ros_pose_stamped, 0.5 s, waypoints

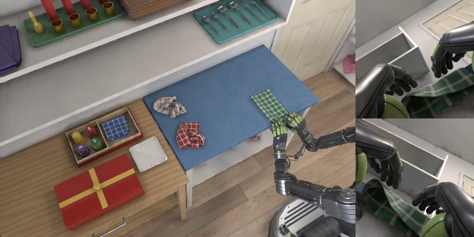R 574 -42 779, 95 31 1, -5 12 99, 69, tips 15 5 124, 21 88 125, 4 89 125, -12 89 121, -27 90 109. L 566 34 785, 97 -25 0, 3 13 -99, 68, tips 15 -5 124, 21 -88 125, 4 -88 125, -12 -88 121, -27 -91 109. Base. Camera 56 880 2206, 49 -23 -84, -48 -88 -4
right_pose: {position: {x: 0.5744, y: -0.0424, z: 0.7793}, orientation: {x: 0.375, y: 0.597, z: 0.546, w: 0.452}}
right_gripper: {position: 0.0685}
right_thumb: {thumb_x: 0.0153, thumb_y: 0.0049, thumb_z: 0.1241}
right_index: {index_x: 0.0212, index_y: 0.0882, index_z: 0.1253}
right_middle: {middle_x: 0.0036, middle_y: 0.0886, middle_z: 0.1255}
right_ring: {ring_x: -0.0121, ring_y: 0.0890, ring_z: 0.1211}
right_little: {little_x: -0.0272, little_y: 0.0896, little_z: 0.1091}
left_pose: {position: {x: 0.5657, y: 0.0338, z: 0.7854}, orientation: {x: -0.396, y: 0.588, z: -0.529, w: 0.466}}
left_gripper: {position: 0.0683}
left_thumb: {thumb_x: 0.0149, thumb_y: -0.0050, thumb_z: 0.1244}
left_index: {index_x: 0.0211, index_y: -0.0881, index_z: 0.1252}
left_middle: {middle_x: 0.0042, middle_y: -0.0885, middle_z: 0.1255}
left_ring: {ring_x: -0.0125, ring_y: -0.0885, ring_z: 0.1215}
left_little: {little_x: -0.0273, little_y: -0.0907, little_z: 0.1087}
base: {forward: 0.0000, left: 0.0000, turn_left: 0.000}

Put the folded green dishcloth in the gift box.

right_pose: {position: {x: 0.5686, y: -0.0428, z: 0.7982}, orientation: {x: 0.375, y: 0.597, z: 0.546, w: 0.452}}
right_thumb: {thumb_x: 0.0154, thumb_y: 0.0050, thumb_z: 0.1241}
right_index: {index_x: 0.0211, index_y: 0.0888, index_z: 0.1252}
right_middle: {middle_x: 0.0036, middle_y: 0.0888, middle_z: 0.1255}
right_little: {little_x: -0.0274, little_y: 0.0908, little_z: 0.1086}
left_pose: {position: {x: 0.5627, y: 0.0343, z: 0.8029}, orientation: {x: -0.396, y: 0.588, z: -0.529, w: 0.466}}
left_gripper: {position: 0.0680}
left_thumb: {thumb_x: 0.0150, thumb_y: -0.0051, thumb_z: 0.1244}
left_index: {index_x: 0.0210, index_y: -0.0882, index_z: 0.1252}
left_middle: {middle_x: 0.0042, middle_y: -0.0880, middle_z: 0.1255}
left_ring: {ring_x: -0.0124, ring_y: -0.0883, ring_z: 0.1212}
left_little: {little_x: -0.0272, little_y: -0.0908, little_z: 0.1089}
base: {forward: 0.0001, left: 0.0001, turn_left: 0.000}
